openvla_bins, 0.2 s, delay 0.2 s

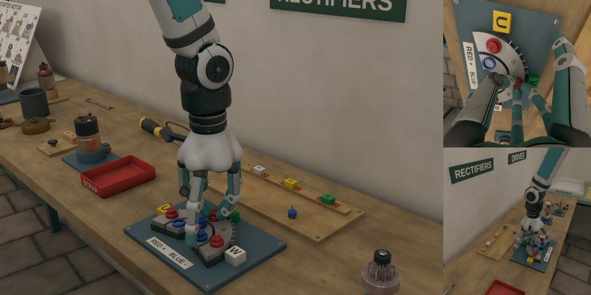R -12 106 864, 6 92 40, 100 -2 -8, 11, tips 0 -13 146, 90 -29 145, 8 11 146, -8 11 146, -90 -29 145. Camera 1309, -5 -92 -40

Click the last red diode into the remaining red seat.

128 128 128 128 128 128 16 128 122 131 128 128 128 131 132 131 125 131 130 128 128 128
